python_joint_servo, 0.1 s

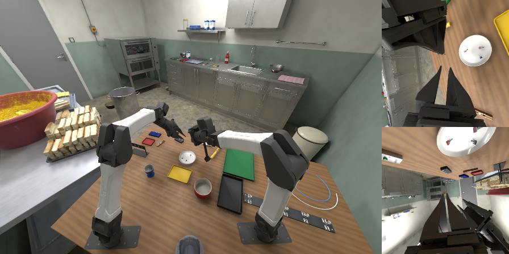R joints 34 11 111 0 90 -5, 472 -28 972, 70 48 -53, -60 80 -7, 6. L joints 18 34 68 51 55 53, 480 29 997, 17 -66 -73, -38 64 -67, 18. Camera -74 -2 1508, 79 -2 -62, -2 -100 0
right.servo_j([0.589, 0.184, 1.934, 0.008, 1.565, -0.090])
right.gripper.move(0.006)
left.servo_j([0.319, 0.594, 1.183, 0.897, 0.965, 0.924])
left.gripper.move(0.018)

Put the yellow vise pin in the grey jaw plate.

right.servo_j([0.535, 0.267, 1.800, 0.160, 1.574, -0.081])
right.gripper.move(0.000)
left.servo_j([0.388, 0.407, 1.424, 0.644, 1.123, 0.709])
